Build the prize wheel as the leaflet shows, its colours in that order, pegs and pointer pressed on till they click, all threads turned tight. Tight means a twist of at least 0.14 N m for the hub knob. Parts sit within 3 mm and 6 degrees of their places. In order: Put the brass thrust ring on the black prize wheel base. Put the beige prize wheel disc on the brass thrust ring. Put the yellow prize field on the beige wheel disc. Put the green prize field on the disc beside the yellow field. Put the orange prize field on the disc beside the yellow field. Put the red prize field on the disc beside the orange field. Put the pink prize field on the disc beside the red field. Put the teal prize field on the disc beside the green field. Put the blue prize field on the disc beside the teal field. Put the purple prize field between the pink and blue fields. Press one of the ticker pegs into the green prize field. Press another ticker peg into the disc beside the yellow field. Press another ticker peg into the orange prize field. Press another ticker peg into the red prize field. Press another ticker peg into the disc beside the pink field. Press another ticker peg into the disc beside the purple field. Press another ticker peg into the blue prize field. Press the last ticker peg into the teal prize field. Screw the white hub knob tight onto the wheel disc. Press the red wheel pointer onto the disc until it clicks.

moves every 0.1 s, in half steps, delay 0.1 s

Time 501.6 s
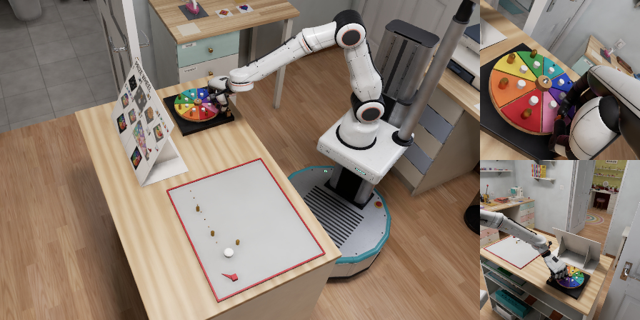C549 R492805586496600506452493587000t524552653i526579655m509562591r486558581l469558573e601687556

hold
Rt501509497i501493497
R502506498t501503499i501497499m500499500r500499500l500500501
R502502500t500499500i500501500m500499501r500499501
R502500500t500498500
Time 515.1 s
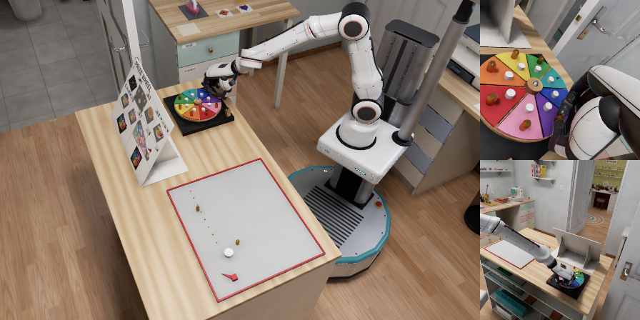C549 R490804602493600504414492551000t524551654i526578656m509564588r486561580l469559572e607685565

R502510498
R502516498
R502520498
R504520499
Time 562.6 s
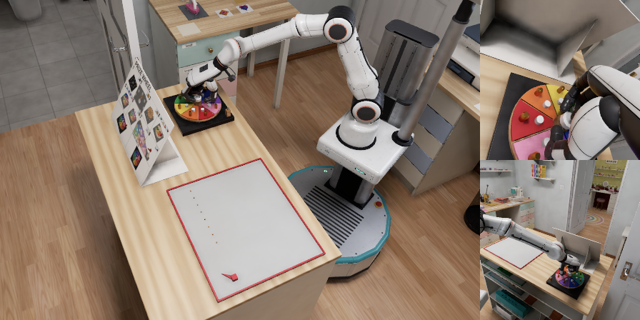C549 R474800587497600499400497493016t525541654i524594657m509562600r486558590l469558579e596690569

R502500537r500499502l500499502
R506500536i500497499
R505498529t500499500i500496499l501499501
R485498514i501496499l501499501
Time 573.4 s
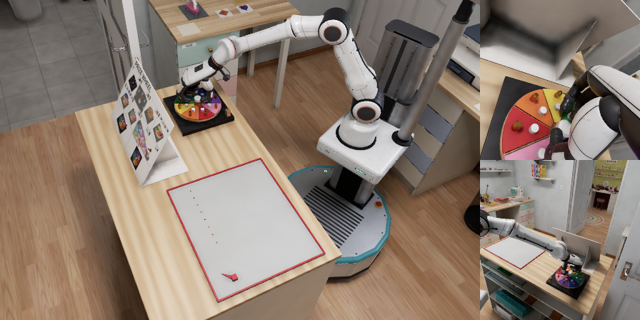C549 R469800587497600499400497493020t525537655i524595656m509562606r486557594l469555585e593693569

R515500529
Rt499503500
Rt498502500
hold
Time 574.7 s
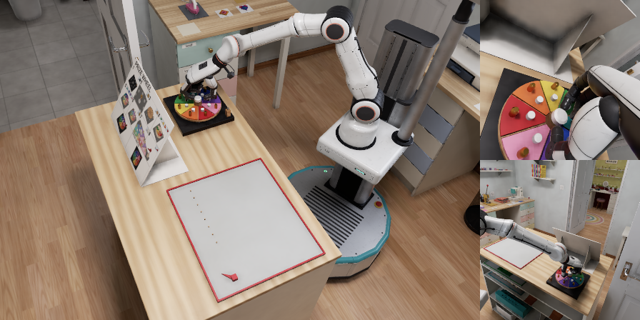C549 R473800592497600499400497493019t524539655i524597657m509562606r486557594l469555585e595691571

R487500516
R466498498
R472498483i500501500
R495498473
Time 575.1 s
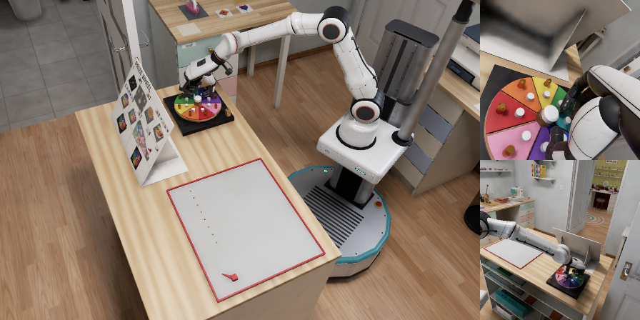C549 R470801596497600499400497493017t524539655i524593656m509562606r486557594l469555585e592694573

R505496468
R504496466
R498498463t504504499
R498498467t504506499
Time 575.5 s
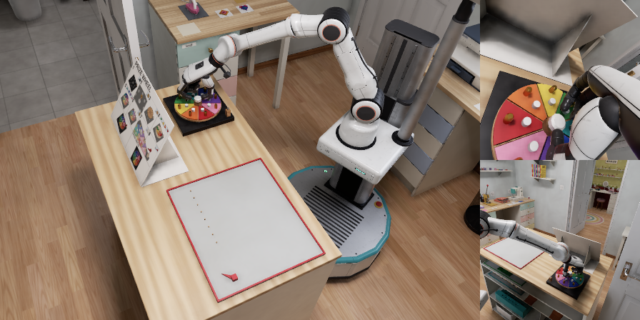C549 R469800590497600499400497493022t522535656i524595656m509562606r486557594l469555585e593693570

R517498483
R539498499t501505499
R530498515t499500500
R508498526
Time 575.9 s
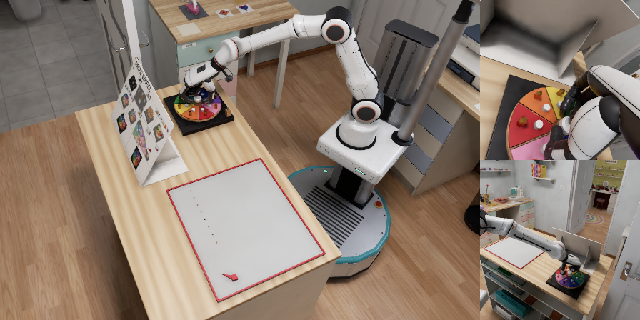C549 R473801586497600500400497493016t525541654i524595656m509562606r486557594l469555585e596691568

R497500530t499498500
R500500535
R506500534i500497500
R507500530
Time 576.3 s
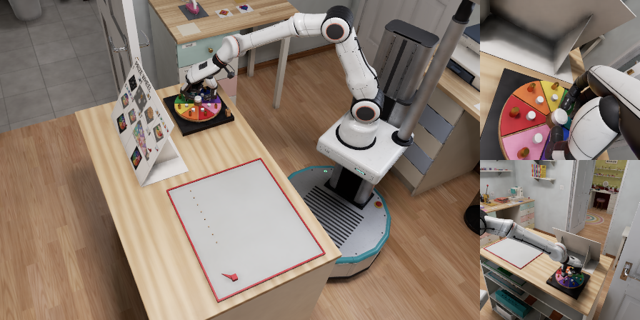C549 R473800592497600499400497493019t524539654i524597657m509562606r486557594l469555585e595691571

R485500516i500497500
R464498500
R472498483
R499498473i500501500
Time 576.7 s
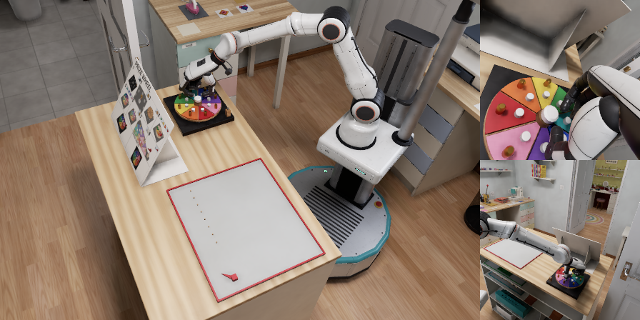C549 R468801596498600499400498493017t524539654i524594657m509562606r486557594l469555585e591694572

R506494467
R504496464
R498498463
R498498467t503505499
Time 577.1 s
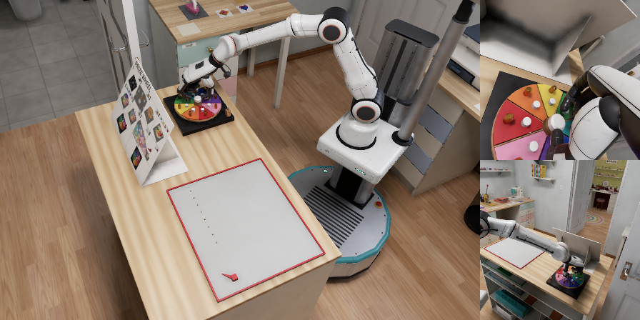C549 R469800589497600499400497493022t522535655i524595657m509562606r486557594l469555585e593693570

R517500483t503506499
R537500498t502505499
R528498515t500501500
R508496526t499498501
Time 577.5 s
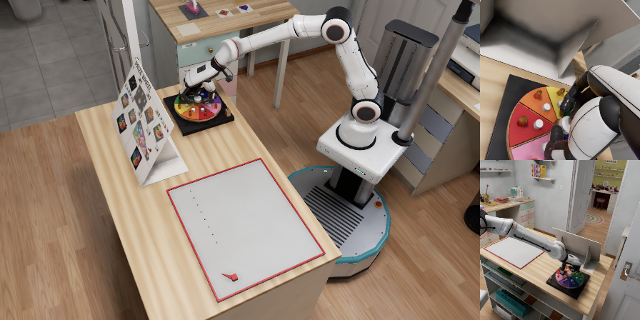C549 R473801587497600499400497493016t526541654i524595657m509562606r486557594l469555585e596690569

R499500530
R500500533
R506500534t499500500i500497500
R505500529i500496499
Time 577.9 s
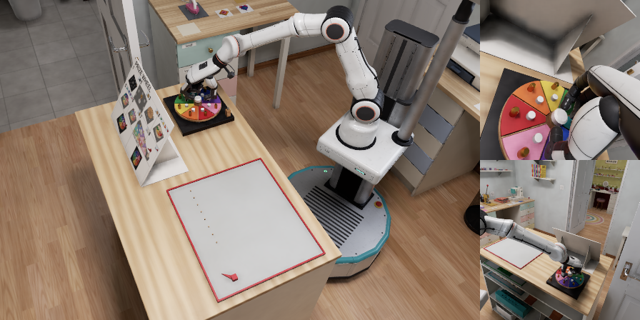C549 R473800592497600499400497493019t525539655i524597657m509562606r486557594l469555585e595691571

R485500516
R466498498
R474498483i500501500
R497496473i500501500
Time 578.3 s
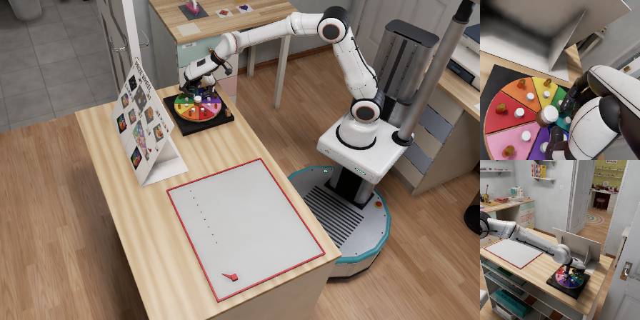C549 R469801596497600499400497493017t524539655i524594656m509562606r486557594l469555585e592694573

R505494468
R504498464t503501499
R498500463t504503498
R498498467t504505498
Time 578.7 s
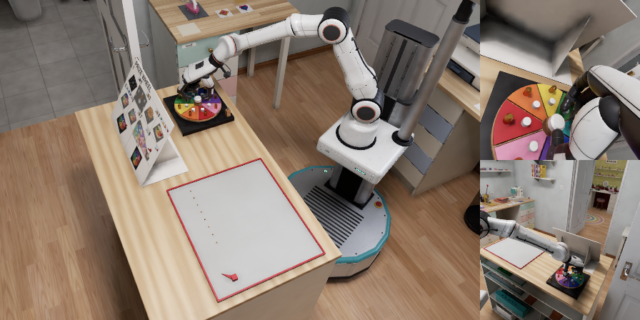C549 R469800591497600499400497493022t521535656i524595656m509562606r486557594l469555585e593693570

R517498483
R539500499t501504499
R528498515t500501500
R508498526t499499501
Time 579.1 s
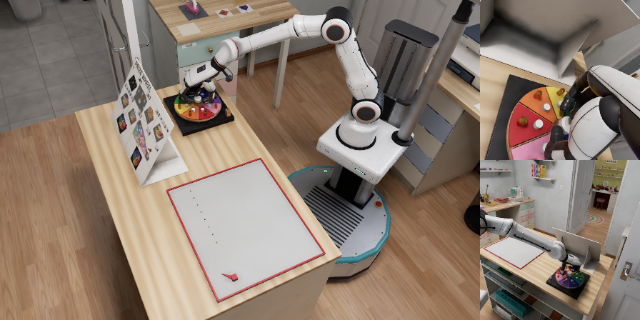C549 R473801587497600499400497493017t525540654i524595656m509562606r486557594l469555585e596690569

R499500530
R499498538
R504498537
R507500530i500497500
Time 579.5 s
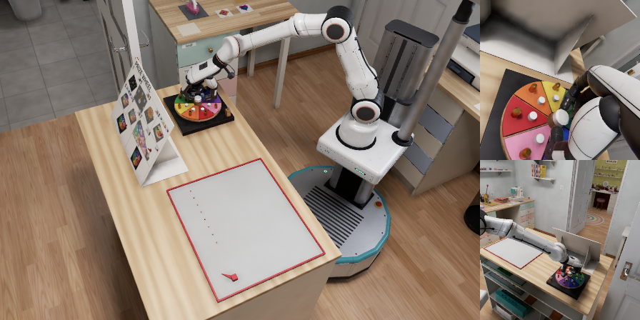C549 R473800592497600499400497493019t524539655i524597657m509562606r486557594l469555585e595691570

R496502497i500497500
R485502471
R487500471i500498500
Ri500499500
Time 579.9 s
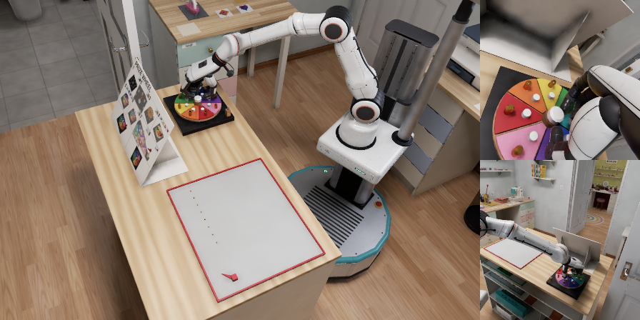C549 R472801593497600499400497493018t524539655i524594657m509562606r486557594l469555585e594692571

hold
Ri500501500
Rt500502500i500497500
Rt500505500i501495500
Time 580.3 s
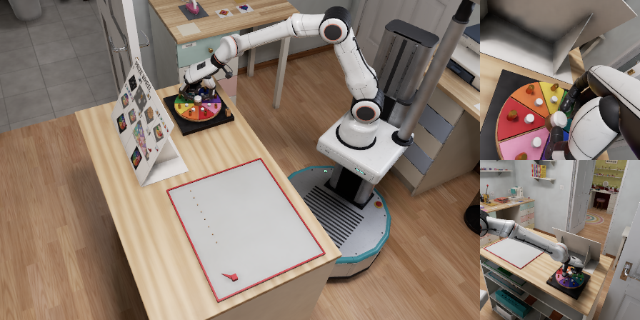C549 R471801591497600499400497493018t524539655i524594657m509562606r486557594l469555585e594692571

hold
Rt500499500i500498500
Rt501505498i501494497m500500498r500501498l501500499
Rt501513495i502487494m500499495r500500496l501501496
Rt502519492i503483491
Rm500500495r500500496l501501496
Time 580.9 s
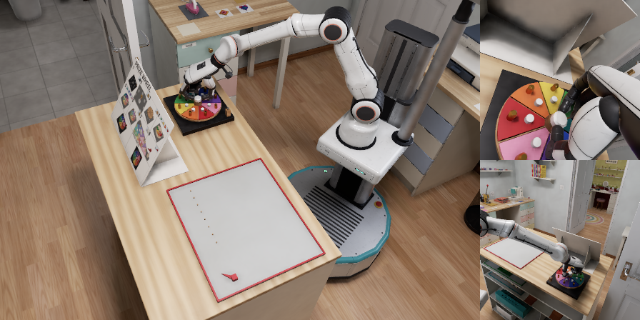C549 R471801591497600499400497493012t524542654i525589656m509561602r486557591l470556582e594692571

Rt502519493i503483492m500500495r500500496l501501496
Rt502518493r500501496
Rm500500496r500501496l500501497
R500500498500502500500m500500496r500501496l500501497
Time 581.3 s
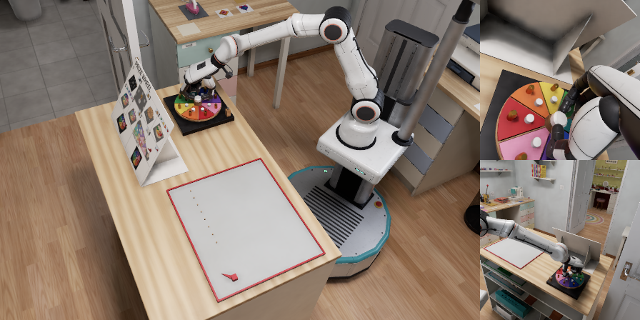C549 R471801591497600499400497493011t524543654i525588656m509561597r486557587l470557578e594692571

R502502498500508500500
R502504498500514500500m500500496r500501496l500501497
R502504498500518500500
R502504500500520498500m500501497r500501497l500501497
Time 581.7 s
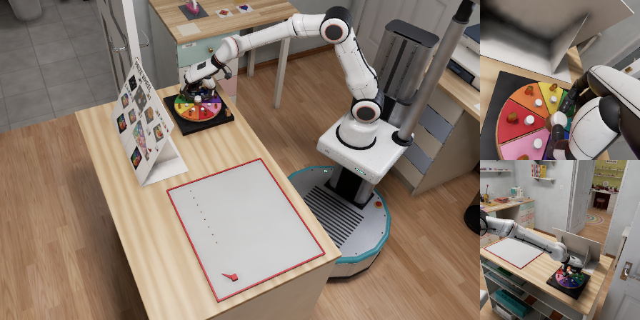C549 R471801591497600499400497499011t523542654i525588656m509561593r486558583l469558575e594692570

R502504500500520498500m500502498r499502498
R504504501502520500500
R504504501502518500500
R504504501500518498500
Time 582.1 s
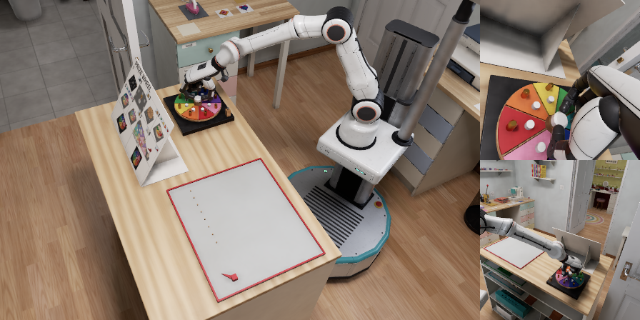C549 R471801591497600500401497515012t522542654i525588656m509563590r485560580l469559572e595691567

R504504501500520498500
R504504501500518500500t505519493m500501499r500502499
R504504501500514500500
R504504501500510498500
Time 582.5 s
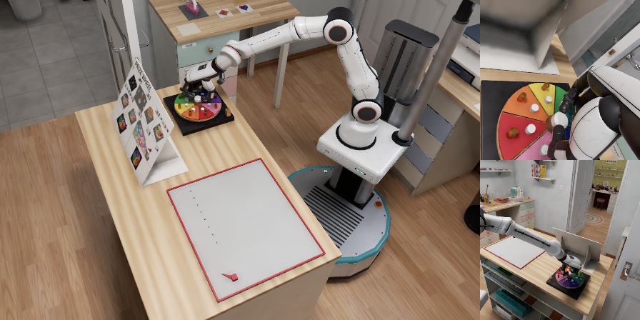C549 R471801591497600500403497526012t522543654i525588656m509563589r485560579l469559572e596690566

R504504501500508498500
R504504501500508498500
R504504501500508498500
R502498500500498500500
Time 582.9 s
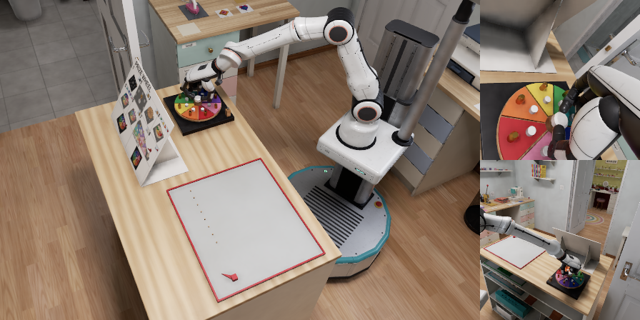C549 R471801591497600501405497531012t522543654i525589656m509564589r486561579l469559572e596690565

Rt506518493
hold
hold
hold
R502500498500512500500
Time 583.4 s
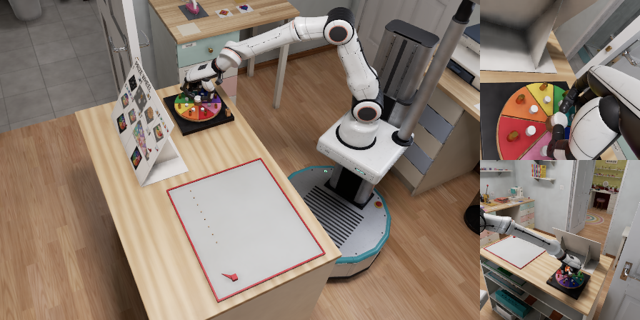C549 R471801591497600501405497530012t523543654i525589656m509564589r486561579l469559572e596690566

R502500498500522500500
R502500498500518500500
hold
hold
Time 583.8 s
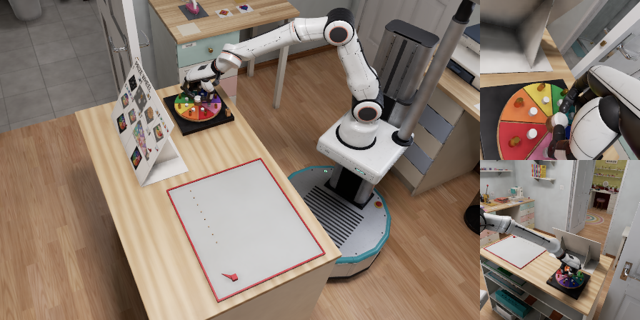C549 R471800591497600501408497539012t521543654i525589656m509564589r486561579l469559572e595690564

Rt508518492i503483492
Rt506514495i502487495
R502498500t502505498i501495498
R502496500t500499500i500501500
Rt500498500
R502496500t500498500i500502500
